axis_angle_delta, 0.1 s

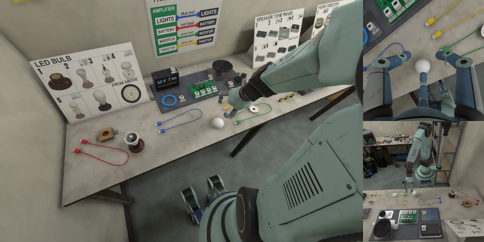R 343 -172 110, 41 -4 -91, -81 -48 -35, 59, tips 0 -38 147, 32 19 147, -33 18 147. Base. Head -23 56. Camera 49 182 587, 52 -22 -83, -39 -92 0

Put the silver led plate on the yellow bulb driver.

position: -0.2 -5.4 -0.9; rotation: 0.33 0.62 -0.71 7.8; gripper: 5.9; thumb: 0.0 0.0 0.0; index: 0.0 0.0 0.0; middle: 0.0 0.0 0.0
head: 0.1 0.0
